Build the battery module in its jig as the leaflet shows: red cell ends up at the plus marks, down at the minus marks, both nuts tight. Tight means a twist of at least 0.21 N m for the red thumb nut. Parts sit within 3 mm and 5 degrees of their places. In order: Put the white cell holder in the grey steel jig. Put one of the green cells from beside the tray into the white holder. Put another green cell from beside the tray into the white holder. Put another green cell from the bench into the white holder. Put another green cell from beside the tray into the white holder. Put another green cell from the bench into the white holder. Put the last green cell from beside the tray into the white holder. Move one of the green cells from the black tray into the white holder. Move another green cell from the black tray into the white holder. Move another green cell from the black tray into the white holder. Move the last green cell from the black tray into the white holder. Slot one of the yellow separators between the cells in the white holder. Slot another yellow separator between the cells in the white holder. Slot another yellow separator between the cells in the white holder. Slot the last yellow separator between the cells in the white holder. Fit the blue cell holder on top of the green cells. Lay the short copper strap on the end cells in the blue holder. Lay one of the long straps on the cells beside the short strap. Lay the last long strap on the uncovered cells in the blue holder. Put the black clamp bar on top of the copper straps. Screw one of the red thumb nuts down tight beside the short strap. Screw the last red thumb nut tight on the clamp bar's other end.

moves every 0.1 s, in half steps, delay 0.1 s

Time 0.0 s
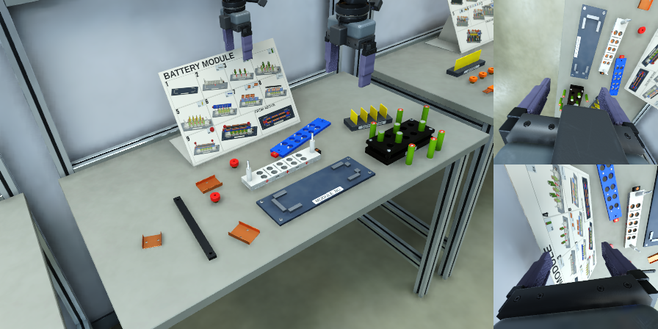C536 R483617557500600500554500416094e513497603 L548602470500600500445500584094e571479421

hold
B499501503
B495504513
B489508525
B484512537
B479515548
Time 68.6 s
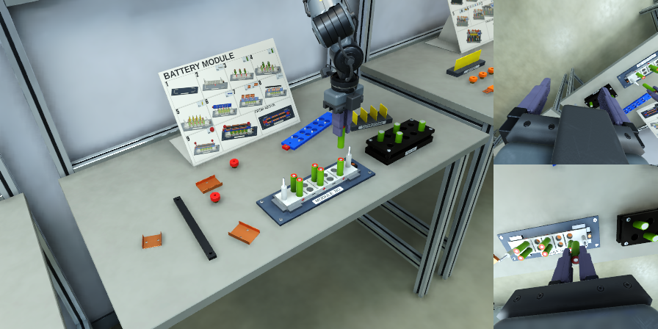C536 R550651487501600500584500555017e527534541 L635602444500600500405500531094e683479421

R492554493
R498544501
R498528501
R500516500
R500508500
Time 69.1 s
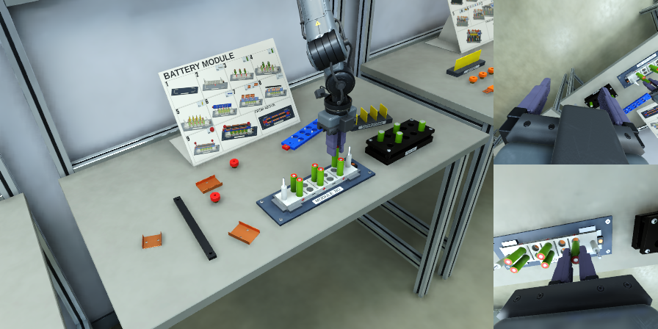C536 R548665485501600500584500555017e530543537 L635602444500600500405500531094e683479421

R501506502
hold
R500500500
hold
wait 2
R500508500
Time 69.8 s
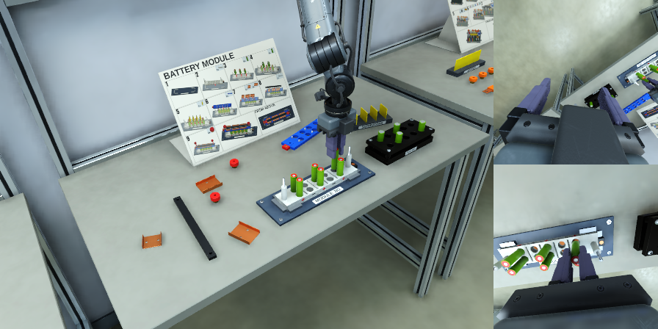C536 R548666485500600500584500555017e530544536 L635602444500600500405500531094e684479421

R500516500
R500518500
R498516501501500502500
R500516500
R500514500
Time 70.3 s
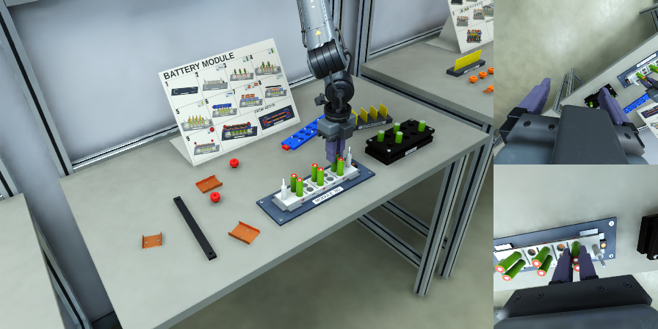C536 R548670485500600500584500555017e531546535 L635602444500600500405500531094e683479421

hold
R500502500
hold
hold
R500502500500500500511
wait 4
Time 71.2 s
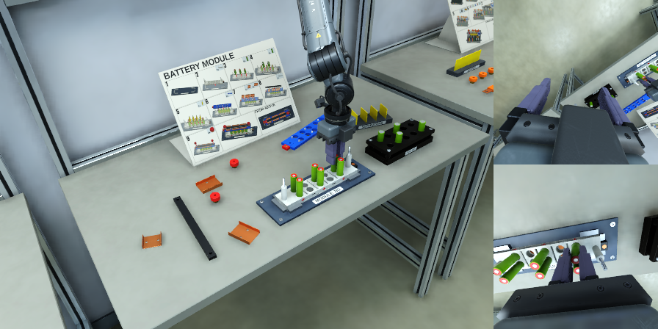C536 R547671485500600500584500555021e532547535 L635602444500600500405500531094e683479421

hold
R500490500
R500472500
R503458501
R508448507
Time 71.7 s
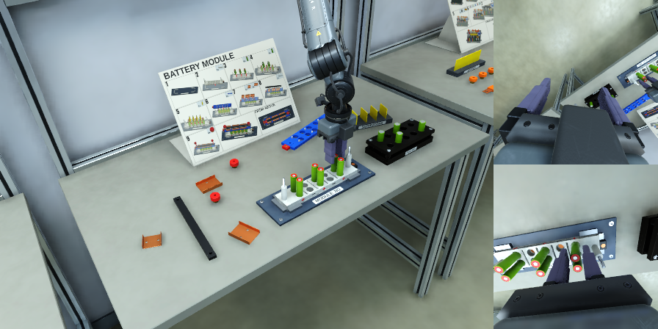C536 R548669485500600500584500555028e531546536 L635602444500600500405500531094e684479421

R523454515
R538468528
R557482539
R571490550
R581492556
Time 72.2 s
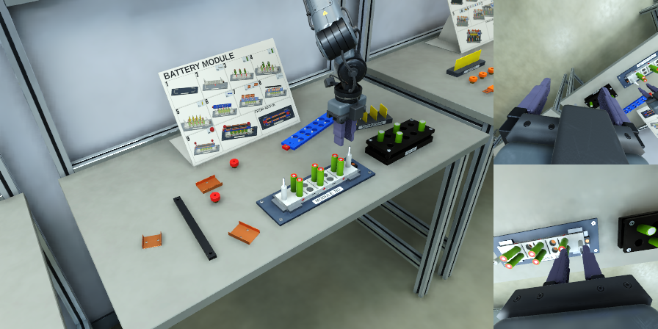C536 R556658491500600500584500555028e529538540 L635602444500600500405500531094e684479421

R582492558
R579492557499500498500
R578492553
R568498547
R553508534
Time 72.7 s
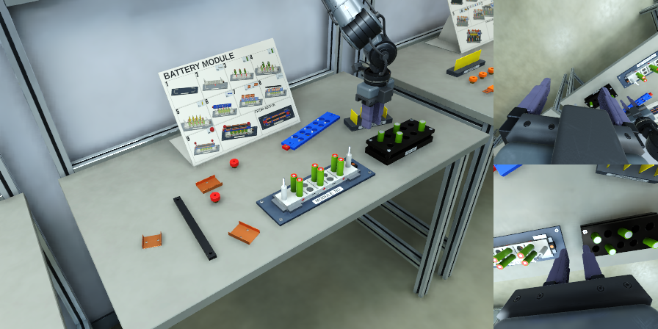C536 R578656507500600500584500555028e530538545 L635602445500600500405500531094e684479421

R533518522
R516526510
R507526505
R502518504
R500510500
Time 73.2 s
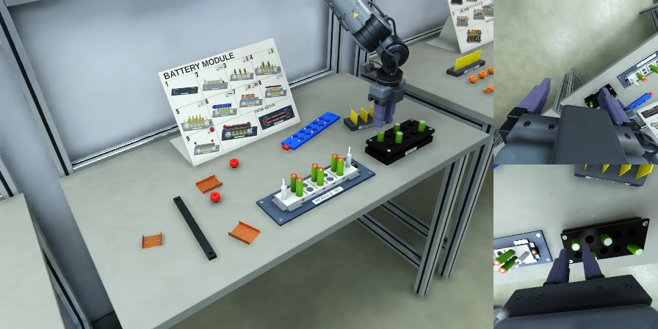C536 R587661513500600500584500555028e532544547 L635602444500600500405500531094e684479421

R499506498
R499504498
R500502500
hold
hold
hold
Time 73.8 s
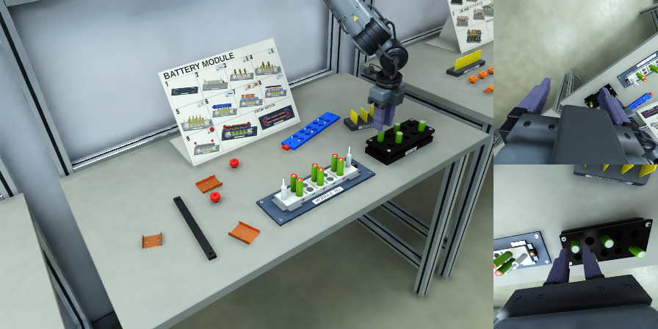C536 R587663513500600500584500555028e533545546 L635602444500600500405500531094e683479421

R500514500
R500528500
R500534500
R498534501
R500524500e506514490
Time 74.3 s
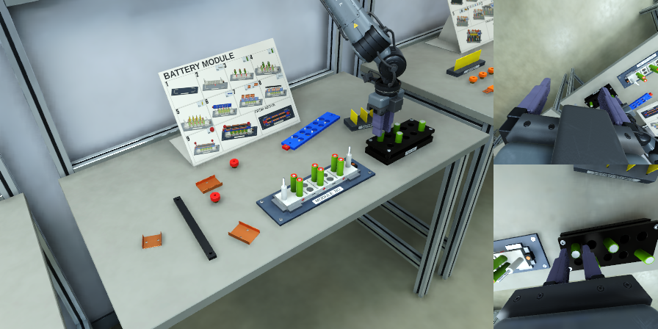C536 R586669512500600500584500555028e534548546 L635602444500600500405500531094e683479421

R501514502
R499506498
hold
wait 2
R500502500500500500472
hold
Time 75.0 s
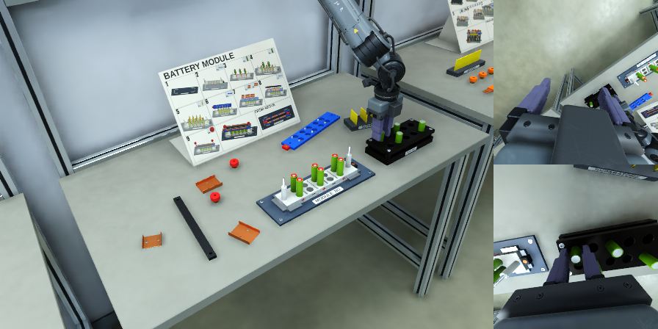C536 R587672513500600500584500555028e535551545 L635602444500600500405500531094e683479421

hold
hold
hold
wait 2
R500498500
R500484500
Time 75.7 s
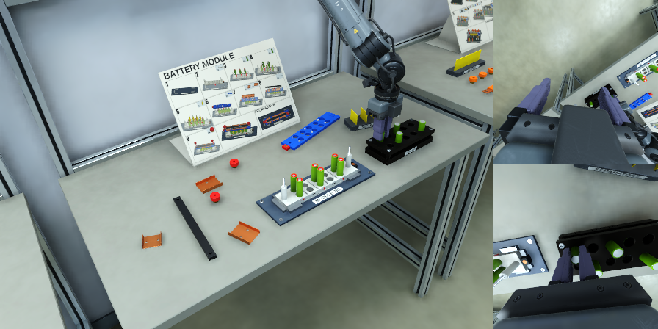C536 R587672513500600500584500555017e535551545 L635602444500600500405500531094e683479421

R500464500
R497446499
R494436496
R482442486
R471458477
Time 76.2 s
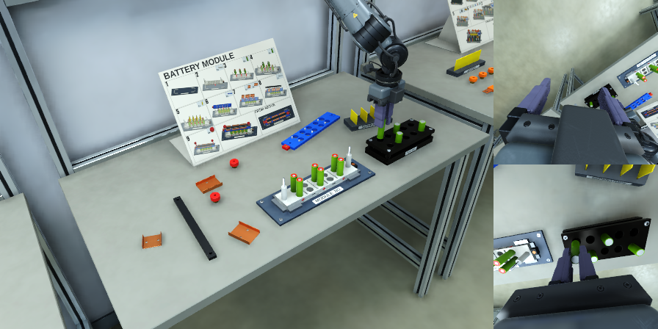C536 R586659512500600500584500555017e532543546 L635602445500600500405500531094e683479421

R451470459
R433476446
R423478438
R419478435
R419482435
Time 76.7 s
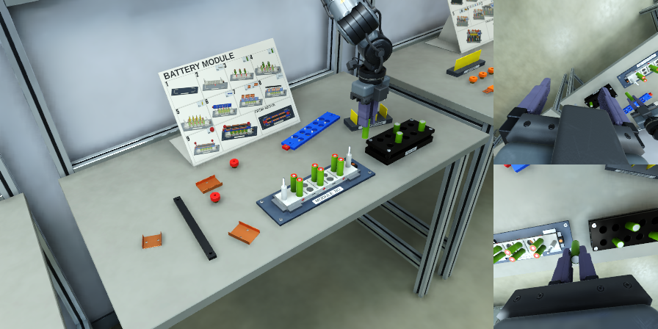C536 R569651498501600500584500555017e528535544 L635602444500600500405500531094e683479421

R419488435
R419498435
R419508435
R419514435
R421516434
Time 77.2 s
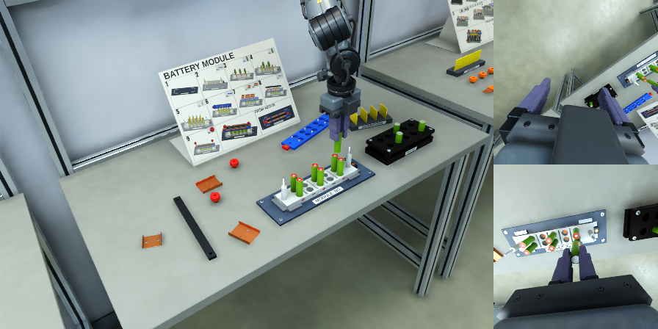C536 R546650480501600500584499555017e527536538 L635602445500600500405500531094e683479421

R425516439
R436518447
R453530463
R471542477
R488546490e510522475
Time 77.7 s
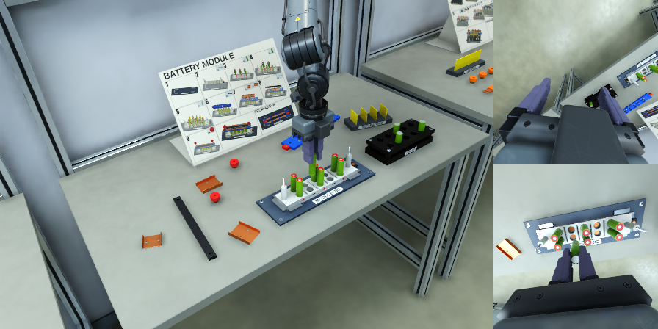C536 R529657466501600500584499555017e530544528 L635602444500600500405500531094e683479421

R496540497
R497526499
R501516502
R501510502
R500506500
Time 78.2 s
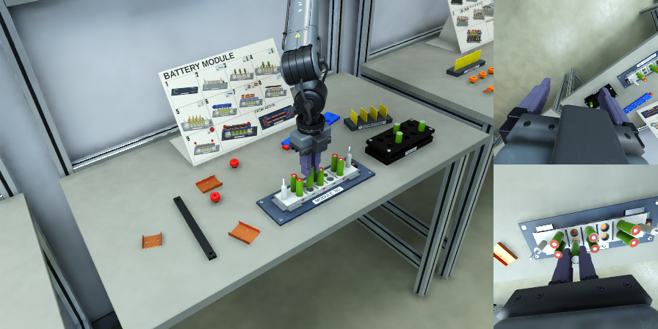C536 R528665466500600500584500555017e532549524 L635602444500600500405500531094e683479421

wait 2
R500500500
hold
R500502500
R502508499499500498500
R502514499501500497500
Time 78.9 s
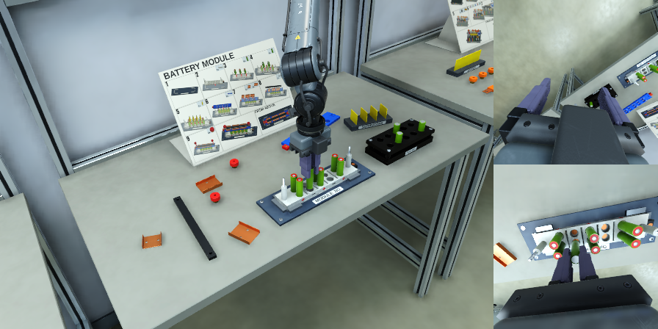C536 R528666465501600500584500555017e533550523 L635602444500600500405500531094e683479421

R500518500
R500516500
R500516500
R500514500
hold
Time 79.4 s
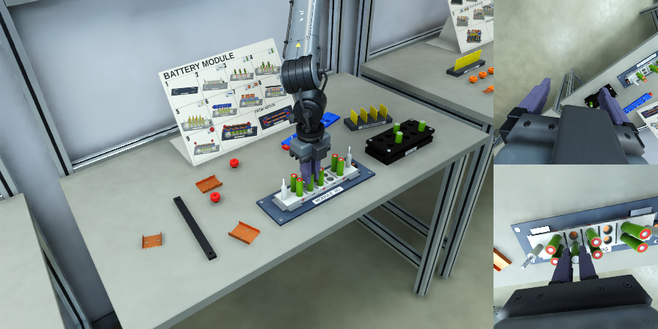C536 R528671466502600500583499555017e534553521 L635602444500600500405500531094e683479421

R500502500
hold
hold
R500502500500498500511
hold
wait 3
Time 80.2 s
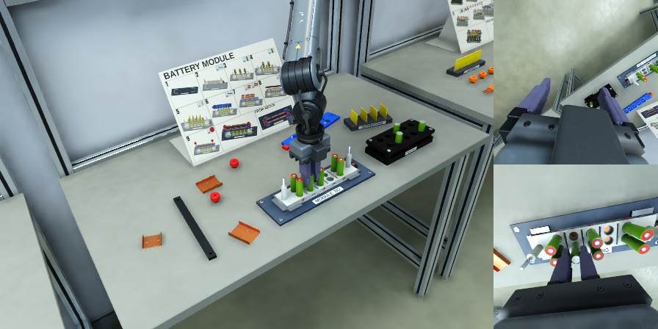C536 R528672465502600500583499556027e535553521 L635602444500600500405500531094e683479421

hold
R501488502
R501470502
R507460505
R522462514
